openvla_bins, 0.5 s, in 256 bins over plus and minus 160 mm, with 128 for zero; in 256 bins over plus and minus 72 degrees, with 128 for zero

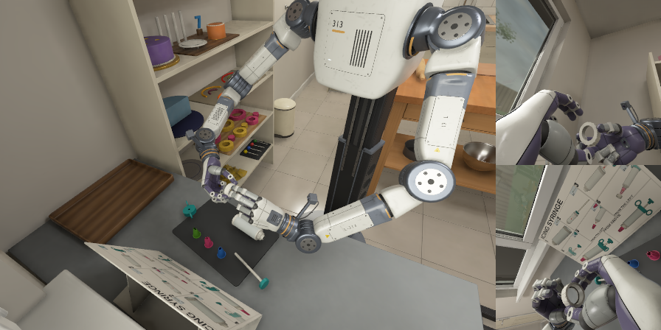R -54 72 738, 78 36 -52, -49 86 -13, 32, tips 15 23 124, 24 71 126, 6 69 125, -10 43 56, -22 42 51. L -23 86 714, -78 -32 53, 42 36 84, 53, tips 15 -13 124, 23 -81 125, 6 -81 125, -10 -40 66, -22 -39 60. Camera 787, -6 -77 -64

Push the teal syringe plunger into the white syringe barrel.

128 128 128 128 128 128 45 128 128 128 128 128 128 128 128 128 128 128 128 128 128 128 115 123 137 127 128 127 142 128 128 128 128 128 128 128 128 128 128 128 128 128 128 128
